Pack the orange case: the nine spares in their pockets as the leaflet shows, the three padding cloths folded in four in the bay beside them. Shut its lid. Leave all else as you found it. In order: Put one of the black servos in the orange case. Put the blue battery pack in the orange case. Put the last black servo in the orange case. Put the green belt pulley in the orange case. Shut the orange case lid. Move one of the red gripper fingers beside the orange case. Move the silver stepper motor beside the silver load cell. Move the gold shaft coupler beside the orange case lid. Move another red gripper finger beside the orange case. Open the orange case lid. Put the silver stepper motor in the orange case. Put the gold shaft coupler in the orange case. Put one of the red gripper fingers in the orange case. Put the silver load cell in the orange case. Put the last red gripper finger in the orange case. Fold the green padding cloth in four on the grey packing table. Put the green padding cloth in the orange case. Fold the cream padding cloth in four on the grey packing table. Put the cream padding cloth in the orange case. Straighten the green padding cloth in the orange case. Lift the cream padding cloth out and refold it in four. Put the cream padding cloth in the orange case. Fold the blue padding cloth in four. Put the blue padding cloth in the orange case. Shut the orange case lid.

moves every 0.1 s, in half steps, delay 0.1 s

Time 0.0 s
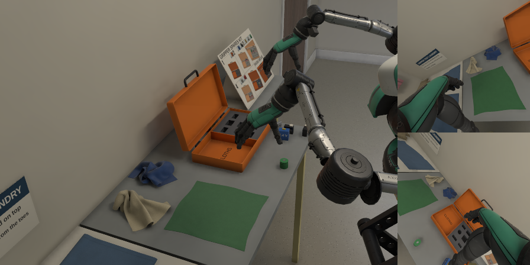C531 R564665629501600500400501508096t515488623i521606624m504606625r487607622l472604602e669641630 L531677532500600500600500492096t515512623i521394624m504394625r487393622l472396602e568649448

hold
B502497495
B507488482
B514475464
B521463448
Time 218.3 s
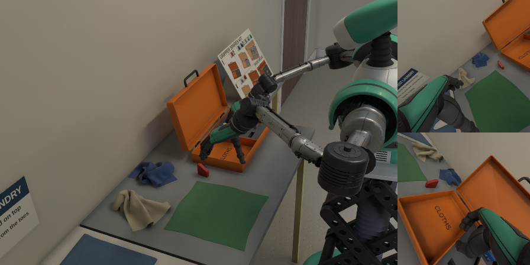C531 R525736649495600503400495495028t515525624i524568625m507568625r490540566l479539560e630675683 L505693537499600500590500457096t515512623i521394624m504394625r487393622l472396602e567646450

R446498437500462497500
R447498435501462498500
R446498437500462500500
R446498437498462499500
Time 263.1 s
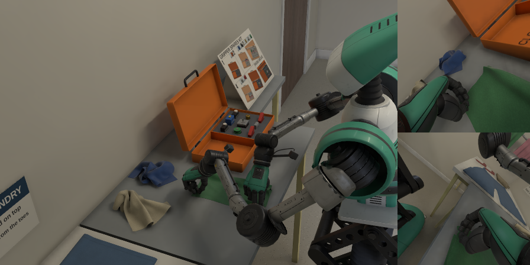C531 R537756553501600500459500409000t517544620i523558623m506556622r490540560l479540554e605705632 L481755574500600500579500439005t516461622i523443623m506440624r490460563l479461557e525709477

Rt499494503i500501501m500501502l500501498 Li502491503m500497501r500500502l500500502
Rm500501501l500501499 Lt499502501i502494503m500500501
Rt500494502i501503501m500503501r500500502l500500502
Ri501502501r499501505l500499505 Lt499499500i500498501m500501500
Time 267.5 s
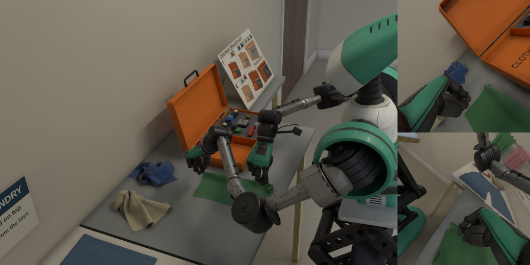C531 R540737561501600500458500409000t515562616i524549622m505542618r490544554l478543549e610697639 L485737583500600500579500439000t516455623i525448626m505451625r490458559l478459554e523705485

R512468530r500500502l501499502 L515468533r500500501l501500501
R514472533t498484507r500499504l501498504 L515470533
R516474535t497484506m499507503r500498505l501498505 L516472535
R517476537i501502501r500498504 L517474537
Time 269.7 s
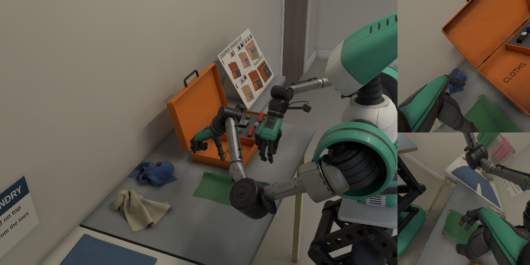C531 R549725582502600500441501419040t512519625i527574625m504574625r490540566l479539559e631683648 L493726591500600501582500443096t514512623i526397625m505393626r490459564l478460558e522701494

R514498535500534500500 L503506454498492501500i499497499m501501499r500501501
R514498535500532500500t501501500i499499500 L504506456500492500500r500501501
R513500532500530500500i499499500 L507510458499492498500t500500501l501501501
R509500526499530498500t501501500 L512512460499492498500
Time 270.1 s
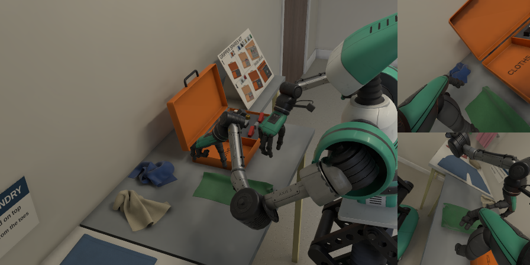C531 R553724590502600500424501435040t513519625i525574625m505574625r490540566l479539559e642676648 L493727582500600501585501447096t515513622i524395625m506394625r490459565l478461559e522704487

R508502523497528499500t501501500i499499500m501499501 L515518463498492501500
R505504521497528499500 L518522466498492501500
R504504518497526499500 L521526468500492500500
R503504516496526499500 L521524468500492500500e508510468
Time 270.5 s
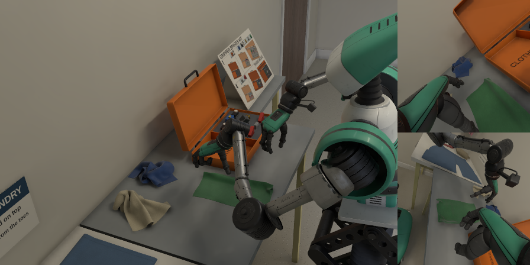C531 R554725595502600499412501452038t514520625i524573625m506573625r490540566l479539559e648671647 L496730574499600500588501452096t515513623i524394624m506394625r490460566l479461560e523707480

R504504518496524499500 L521524468499492498500
R504504518496524499500 L521524468499492498500
R504504518497526497500 L523526469500492500500
R503502516497526497500 L521526468498492501500
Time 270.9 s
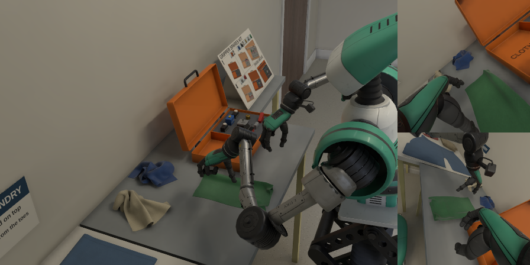C531 R555726598502600495405501468037t514520625i524573625m506573626r490540566l479539559e652668647 L500735567500600501590500457096t515513623i524394624m506394625r490460566l479461560e525709474

R503502516497524499500 L519526470498494501500
R501502516496522499500 L518526473499494498500
R503504514496520499500 L516524478
R501502510496516499500 L511526483500496500500
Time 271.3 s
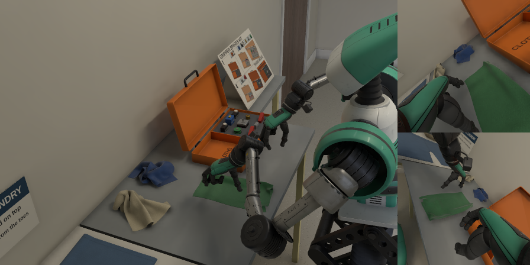C531 R556726601503600492401501485037t514520625i524573625m506573626r490540566l479539559e654666646 L504741561500600500592500462096t515513623i524394624m506394625r490460566l479461560e528712468

R501500504494512500500 L506526492
R501500502494508500500 L503528497
R501500502494506500500 L499528498
R501500502493506498500 L500528500
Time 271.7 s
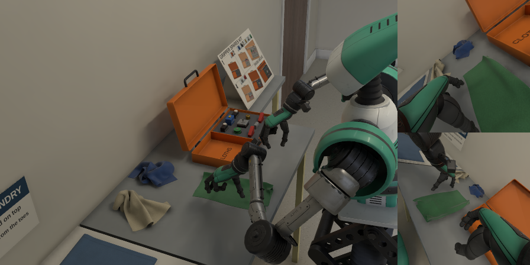C531 R556727602502599488400501494037t514520625i524573625m506573626r490540566l479539559e655664646 L506746559500600500593501463096t515513623i524394624m506394625r490460566l479461560e530713465

R501500502494506500500 L500524500
R500500500496506499500 L500520500
R500500500497504499500 L500514500
R500498500497502499500 L500510500
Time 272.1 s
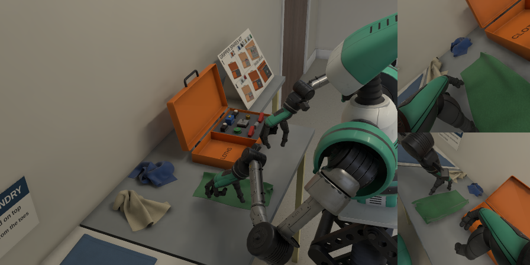C531 R556727603502599484400501498037t514520625i524573625m506573626r490540566l479539559e656663645 L506751559500600500593500463096t515513623i524394624m506394625r490460566l479461560e531715465

hold
hold
hold
L500502500
L500506500500498500500
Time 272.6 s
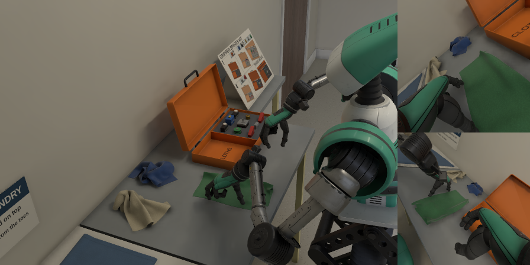C531 R556727603502598483400502499037t514520625i524573625m506573626r490540566l479539559e656663645 L506753559500600500593500463096t515513623i524394624m506394625r490460566l479461560e532715464

L503510501
L503512501e498498501
L501510502
L498506501
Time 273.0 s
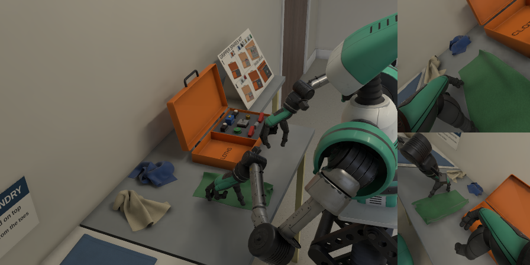C531 R556727603502598483400502499037t514520625i524573625m506573626r490540566l479539559e656663645 L506754559500600500593500464096t515513623i524394624m506394625r490460566l479461560e532715465

L500504500499500498500
hold
hold
hold
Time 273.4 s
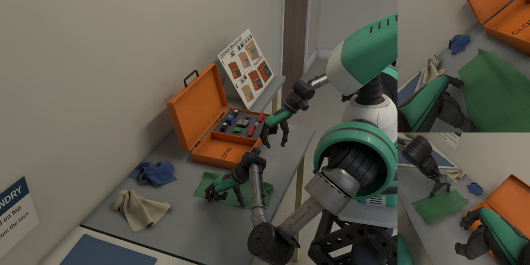C531 R556727603502598483400502499037t514520625i524573625m506573626r490540566l479539559e656663645 L506755559500600500593500464096t515513623i524394624m506393625r490460566l479461560e532715465

Lm500501501
hold
hold
L500502500
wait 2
L503502503
L504502507
L505502509
L506502511m501501500
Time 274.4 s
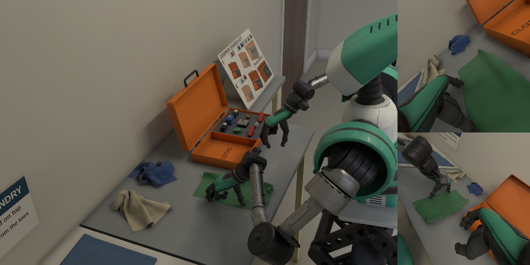C531 R556727603502599483400502499037t514520625i524573625m506573626r490540566l479539559e656663645 L506755560500600500593500464096t515513623i524394624m506393625r490460566l479461560e532715465

L506502511
L506502511
L503502509
L505502509m501502500
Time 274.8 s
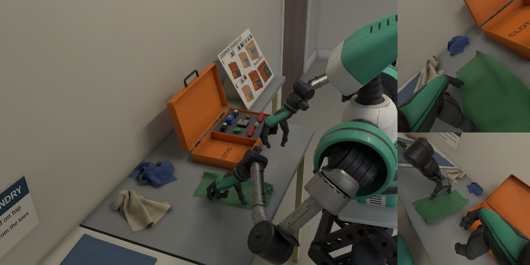C531 R556727603502599483400502499037t514520625i524573625m506573626r490540566l479539559e656663645 L507755562500600500593500464096t515513623i524394624m506393625r490460566l479461560e532716467

L505500509
L505500509
L503502509m501502501
L503502509m501501501
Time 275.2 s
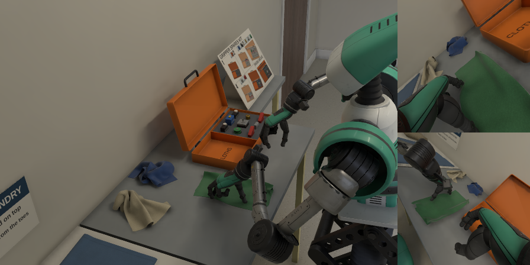C531 R556727603502599483400502499037t514520625i524573625m506573626r490540566l479539559e656663645 L508755564500600500593500464096t515513623i524394624m506394625r490460566l479461560e532716469

hold
L501502504
L501502502
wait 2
L500498500
L500494500
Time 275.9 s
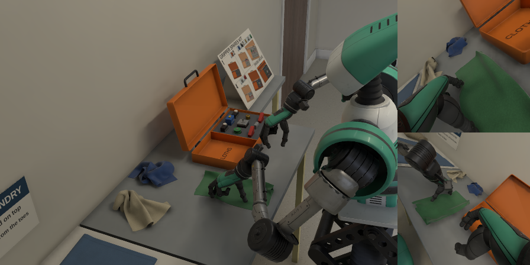C531 R556727603502599483400502499037t514520625i524573625m506573626r490540566l479539559e656663645 L508755565500600500593500464096t515513623i524394624m506394625r490460566l479461560e532717470

L498486501
L494480500502500499500t500496501i500503501m499502500
L488476502t500491501i500508501m499507499
L483476506t500487501i500512501m499511499
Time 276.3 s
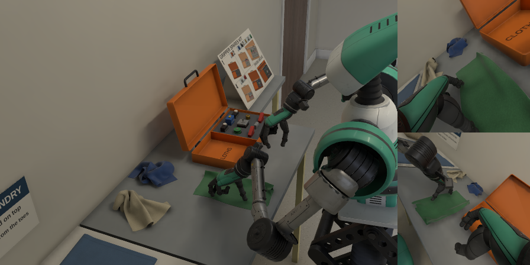C531 R556727603502598483400502499037t514520625i524573625m506573626r490540566l479539559e656663645 L508753565500600500593500464096t515512623i524395624m507395626r490460566l479461560e532716470

L474480511t500487501i500510500m500511500
L465484516m500513500
L458488519500502500500i500506499m500513500
L454490520t500498498i500510500m500512500
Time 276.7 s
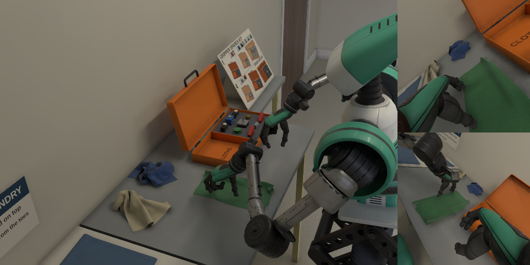C531 R556727603502599483400502499037t514520625i524573625m506573626r490540566l479539559e656663645 L503749567501600500593500464073t515496626i523408626m506408625r490460566l479461560e530714473

L454490520t500493499i500511500m500512500
L454490520t500490500i500511500m500505500
L458492519t500489500i500504500m500505500
L465492516t500496500i500505500e487484517
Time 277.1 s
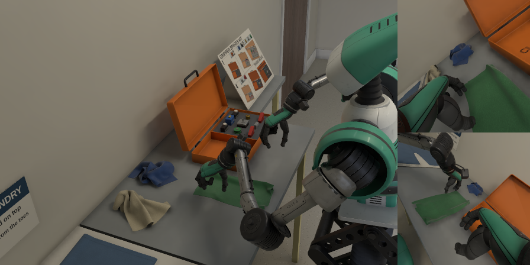C531 R556727603502599483400502499037t514520625i524573625m506573626r490540566l479539559e656663645 L494747571501600500593499463054t515490624i523420626m506423625r490460566l479461560e528712477

L474494511t500497500
L484494508t500496500
L492498503t500494499i500503499m500503499l500500499
Lt500499500i500501500m500500501l500499500
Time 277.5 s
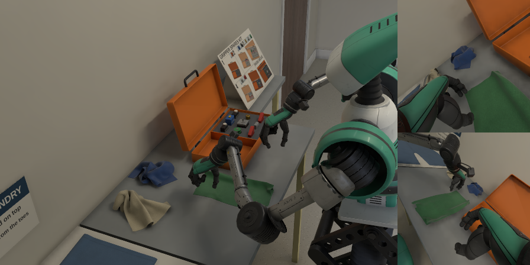C531 R556727603502599483400502499037t514520625i524573625m506573626r490540566l479539559e656663645 L488746573501600500593499463045t515484625i523424626m506425625r490460566l479461560e526710480

L500500500t500499500m500499500
hold
hold
R499500498 L499500498l500501500
R497500497 L497500497 B499499500
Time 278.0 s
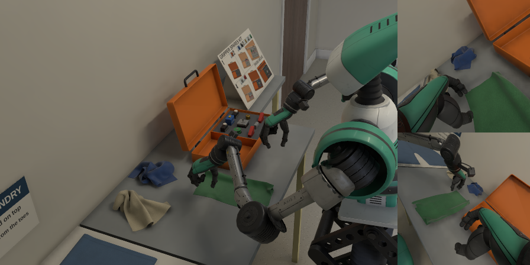C531 R556727603502598483400502499037t514520625i524573625m506573626r490540566l479539559e656663645 L488746574501600501593500463042t515481624i523425626m506425625r490460566l479460560e526710481

R496500495 L494500496 B499497500
R493498492 L493498492 B498495500
R490498491 L492498490 B498493500
R488500489 L488500489 B497492500
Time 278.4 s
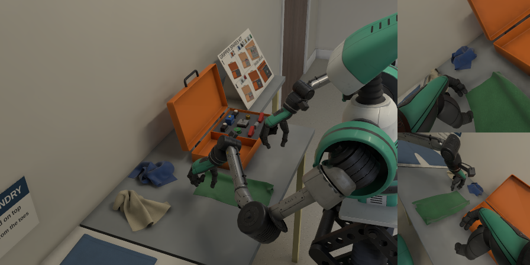C531 R556727602502598483400502499037t514520625i524573625m506573626r490540566l479539559e655665647 L488746573501600501593500464042t515481624i523425626m506424625r490460566l479461560e526710481

R487500487 L485500486 B496491500
R484500484 L482500483 B495490500
R483498481 L483498481 B495488500
R480498479 L483498481 B495487500
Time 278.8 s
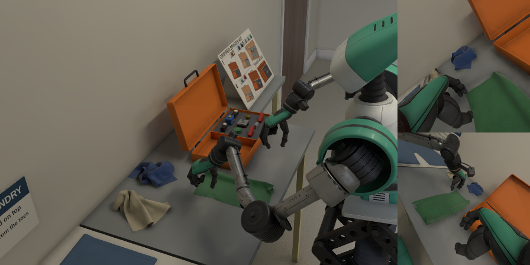C531 R556727602502598483400502499037t514520625i524573625m506573626r490540566l479539559e654669650 L487746573501600501593500463042t515481624i523425626m506424625r490460566l479461560e529709481

R478500480 L478500480 B495486500
R478500478 L478500478 B495485500
R477498476e463526502 L475498477 B494484500
R475498475 L476500474 B493484500
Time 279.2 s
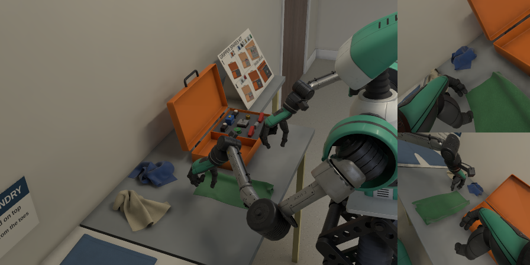C531 R556727602502598483400502499037t514520625i524573625m506573626r490540566l479539559e652676655 L487746573501600501593500463042t515481624i523425626m506424625r490460566l479461560e533709482

R476498474 L476498474 B493484500
R476500474 L476500474 B494483500
R475500475 L473500476 B494483500
R473500476 L473502477 B494483500
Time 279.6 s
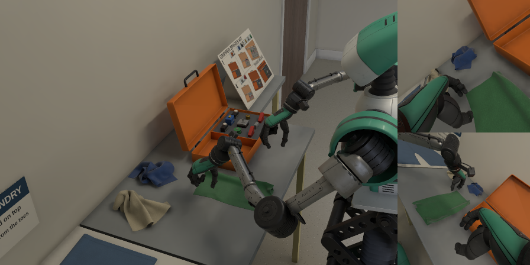C531 R556727602502599483400502499037t514520625i524573625m506573626r490540566l479539559e649682660 L488746573500600501593500463042t515481624i523425626m506424625r490460566l479461560e538708483

R475498477 L475500477 B494484500
R477498476 L476498474 B494485500
R479500475 L479498475 B494486500
R480500477 L480500477 B494486500
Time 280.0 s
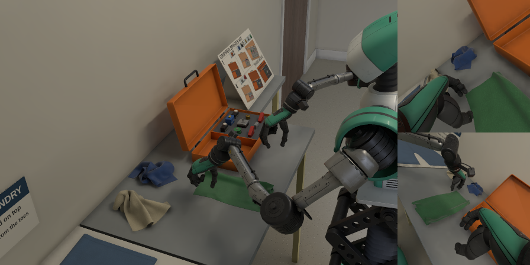C531 R556727602502598483400502499037t514520625i524573625m506573626r490540566l479539559e646687663 L487746573501600500593500463042t515481624i523425626m506424625r490460566l479461560e542707485

R481498481 L481500481 B495487500
R483498482 L482500485 B495488500
R484500484 L484498484 B496489500
R485500486 L486500484 B496491500
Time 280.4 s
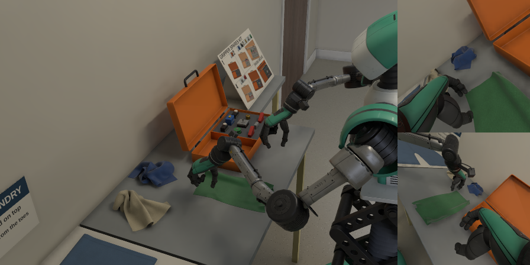C531 R556727602502599483400502499037t514520625i524573625m506573626r490540566l479539559e644691665 L488746573501600500593500463042t515481624i523425626m506424625r490460566l479461560e546706486

R490498489 L489500487 B497493500
R490498491 L490500491 B498494500
R493500492 L494498494e494492496 B499495500
R494500496 L495500498
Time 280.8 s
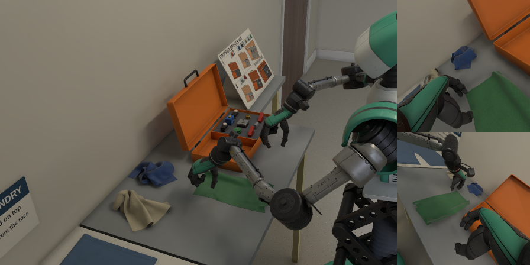C531 R556727602502599483400502499037t514520625i524573625m506573626r490540566l479539559e643692667 L488746573501600501593500464042t515481624i523425626m506424625r490460566l479461560e549705487

hold
hold
hold
hold
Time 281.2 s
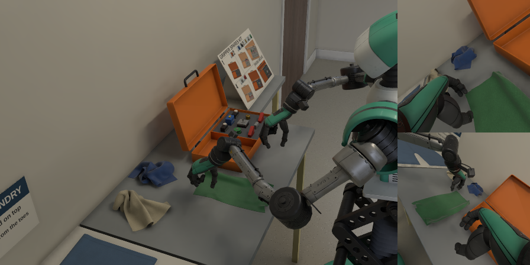C531 R555727602502599483400502499037t514520625i524573625m506573626r490540566l479539559e642693667 L487746573501600501593500463042t515481624i523425626m506424625r490460566l479461560e548704487

hold
R496502493500502500500t501498500i500502500m500502500
R490504482502504499500
R483508468504506501500 L500500500500502500500
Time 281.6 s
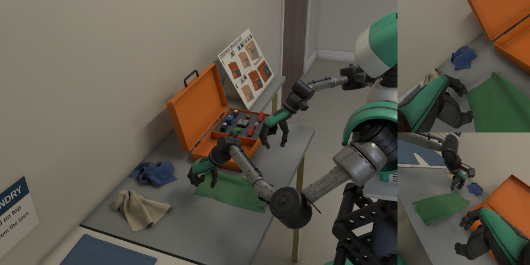C531 R555727601502599483400502500039t515520625i524574625m506574626r490540566l479539559e642693667 L488746573500600500593500463042t515481624i523425626m506424625r490460566l479461560e548704487

R476510455504508501500
R470516443506510500500 L498502501500502500500
R463518436506514500500 L498502501500502500500
R462520433509514501500
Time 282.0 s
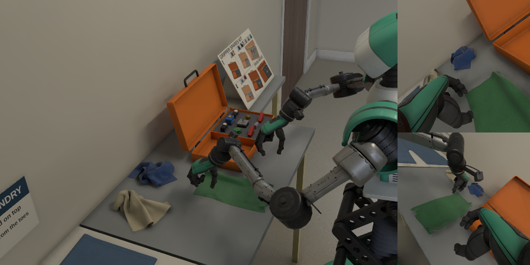C531 R550730592502599487400502506041t515519625i524575625m506575626r490540566l479539559e631698661 L487747573500600500593500462042t515481624i523425626m506424625r490460566l479461560e548704487

R462518431509514501500 L499502498500502500500
R464520432509514501500
R465522436506514500500e436512437 L500502500500502500500
R465524440504516501500e445508437 L498504501
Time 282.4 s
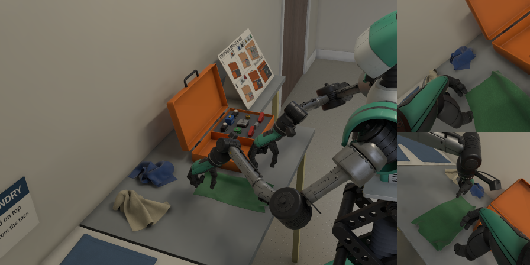C531 R542734579501600492401502516041t515519625i524575625m506575626r490540566l479539559e616704648 L487747573501600500592500461042t515481624i523425626m506424625r490460566l479461560e548704487

R464524445504516501500 L498504501
R464524445506516500500 L500504500
R467526446506516498500 L503506501
R467526446504516499500 L502506499
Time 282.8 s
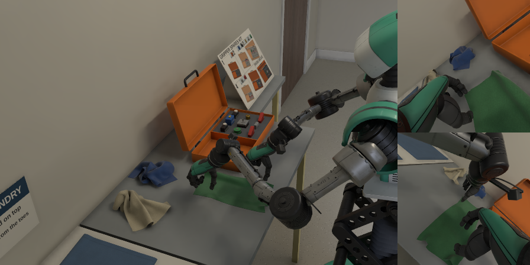C531 R534739567501600496404502527041t515519625i524575625m506575626r490540566l479539559e606705635 L487748573501600500592500461042t515481624i523425626m506424625r490460566l479461560e548704487

R468528450504516501500 L500506500
R472528455504514501500 L500508500
R476528462503510501500e479496452 L500510500
R485530474502506499500e482490472 L502512499
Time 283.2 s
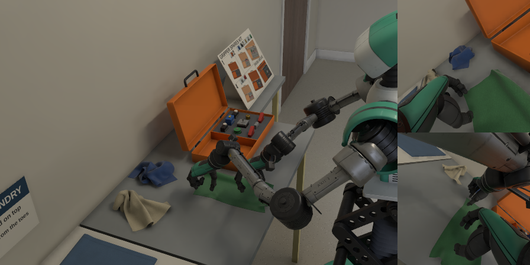C531 R528745558501600499407502537041t515519625i524575625m506575626r490540566l479539559e599706621 L487750573500600500592500461042t515481624i523425626m506424625r490460566l479461560e549705488

R490530484e485484486 L502514499
R495530491500502500500e490486495 L501514502
R496524495e494488500 L501512502
R499518498e494492502 L500510500
